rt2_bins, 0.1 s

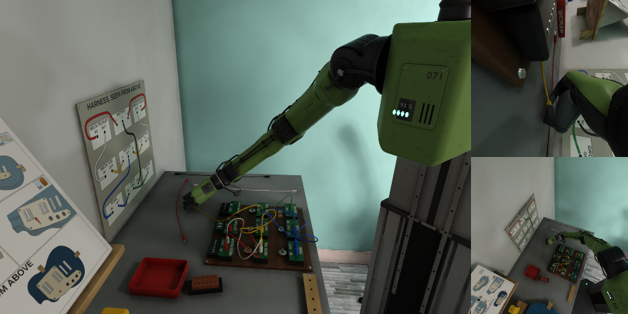R 313 -666 803, 45 -64 -63, 86 50 10, 0, tips 17 35 106, 19 55 108, 7 44 67, -10 40 59. Base. Camera 689 270 1412, -50 -78 -38, -84 55 -2

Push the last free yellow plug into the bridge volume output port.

0 128 128 128 129 128 128 255 127 126 129 127 130 129 128 128 128 128 128 128 128 128 128
